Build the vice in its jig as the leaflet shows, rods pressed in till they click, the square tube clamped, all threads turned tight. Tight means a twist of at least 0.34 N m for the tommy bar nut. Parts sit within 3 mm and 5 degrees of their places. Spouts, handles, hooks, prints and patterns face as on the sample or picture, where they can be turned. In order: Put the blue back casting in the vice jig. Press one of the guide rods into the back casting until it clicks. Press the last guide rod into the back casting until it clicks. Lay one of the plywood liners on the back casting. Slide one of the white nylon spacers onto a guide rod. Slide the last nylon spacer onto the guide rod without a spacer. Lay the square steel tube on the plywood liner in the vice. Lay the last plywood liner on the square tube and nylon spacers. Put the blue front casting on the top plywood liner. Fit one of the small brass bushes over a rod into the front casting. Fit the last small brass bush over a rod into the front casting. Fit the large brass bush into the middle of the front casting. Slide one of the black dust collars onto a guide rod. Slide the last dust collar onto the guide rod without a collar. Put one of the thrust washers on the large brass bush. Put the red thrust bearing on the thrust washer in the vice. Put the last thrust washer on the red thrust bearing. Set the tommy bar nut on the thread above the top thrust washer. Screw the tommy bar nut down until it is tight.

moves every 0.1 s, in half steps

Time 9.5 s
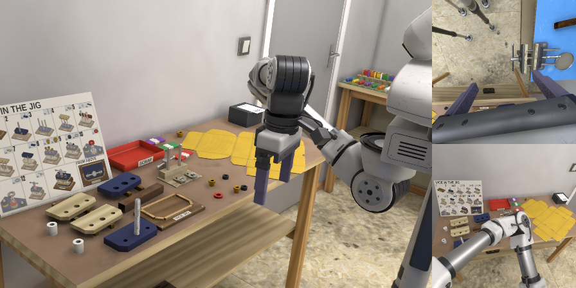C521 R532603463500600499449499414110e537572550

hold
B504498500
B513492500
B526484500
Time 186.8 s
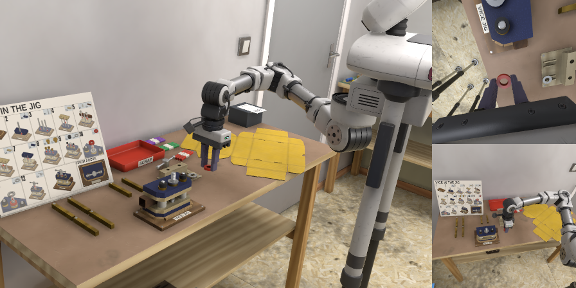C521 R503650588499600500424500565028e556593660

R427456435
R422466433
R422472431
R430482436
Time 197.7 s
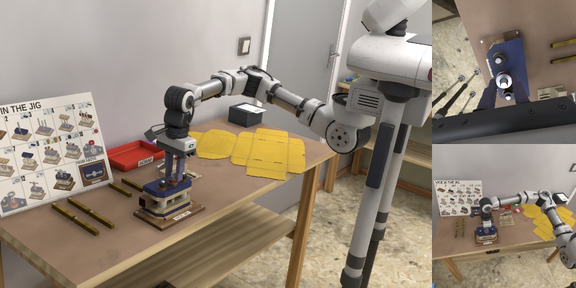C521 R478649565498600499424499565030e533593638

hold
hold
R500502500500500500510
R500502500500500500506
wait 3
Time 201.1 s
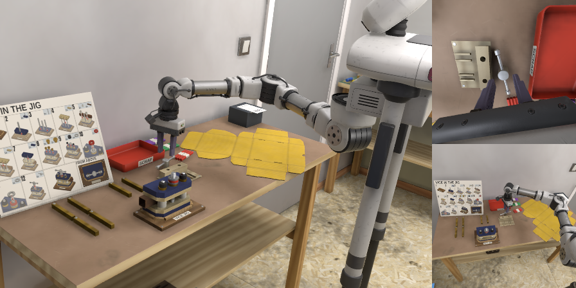C521 R467663640499600501411499545036e555605662

R499512498
R499526498
R499540498
R500546500
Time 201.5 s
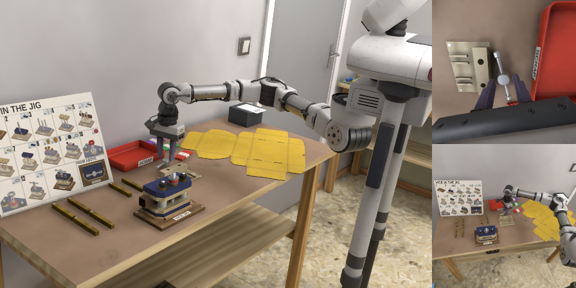C521 R467669640499600500411499545036e555607662

R500542500
R500530500
R498514501
hold
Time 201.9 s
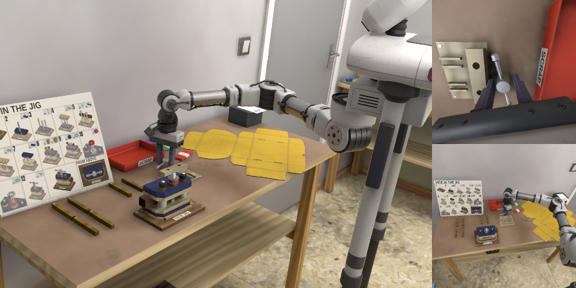C521 R467674640499600501411499545036e554610662

R500500500
R502500499500500500464
hold
R500500500
hold
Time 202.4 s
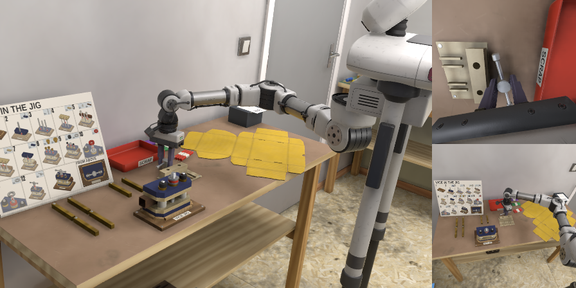C521 R467674640499600501411499545025e555610662

hold
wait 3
R500484500e503500501
R499466498500498500500
R501440491500492500500
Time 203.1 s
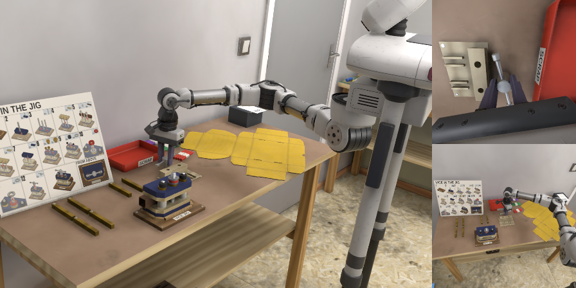C521 R467671640499600500410499544025e555610662

R503422480500484500500
R507414455500468500500
R512420434500450500500
R513436412499434498500
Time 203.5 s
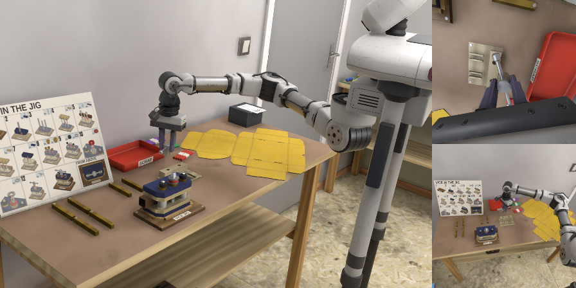C521 R468655631499600500403499524025e554602661

R514452403499426498500
R515466396500422500500
R517470396500422500500
R517472396500422500500
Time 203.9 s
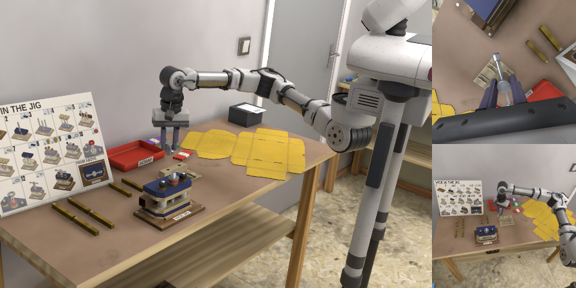C521 R471647610499600500405499470025e549598656

R517472396499420498500
R515472396500420500500
R515472396500422500500
R517472396500422500500
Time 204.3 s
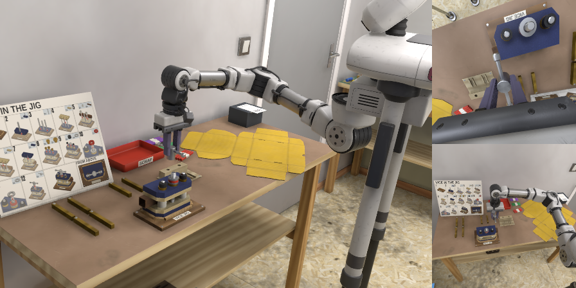C521 R474641589499600500436500423025e541596648

R516474398499422498500
R513480408499428498500
R512488421500440500500
R510502445498458501500
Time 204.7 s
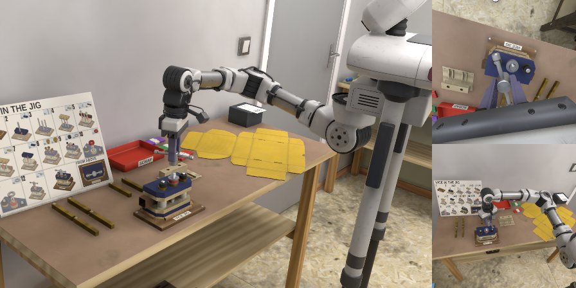C521 R477637569500600500482500402025e533595638

R505512468498476501500
R502512487500490500500
R501504496500496500500
hold
